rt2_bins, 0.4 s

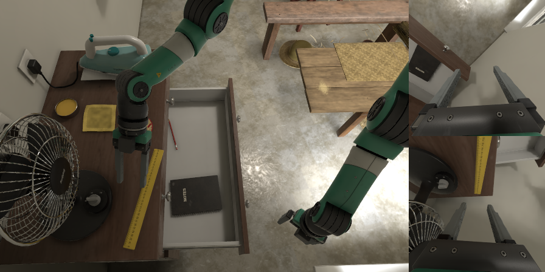R 584 -159 457, 57 30 -77, -46 89 0, 50. L 377 261 278, 1 0 -100, 0 100 0, 80. Base. Camera 619 103 1081, -36 -28 -89, -63 78 1

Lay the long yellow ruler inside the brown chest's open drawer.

0 128 128 97 128 128 128 96 128 128 96 128 128 128 0 128 128 128
